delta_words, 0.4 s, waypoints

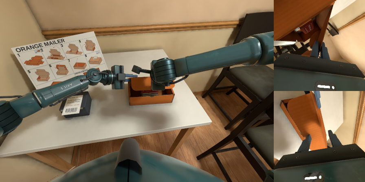R 79 349 424, -1 70 71, -1 -71 70, 58. L -10 390 475, 85 35 40, -3 -72 70, 9. Base. Head -3 46. Camera 529, 0 72 70, 100 0 0

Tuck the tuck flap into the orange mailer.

R down 20 away 23 tipaway 0 open 1 L right 2 up 2 near 2 tipnear 1 tipright 1 close 3 B500500500
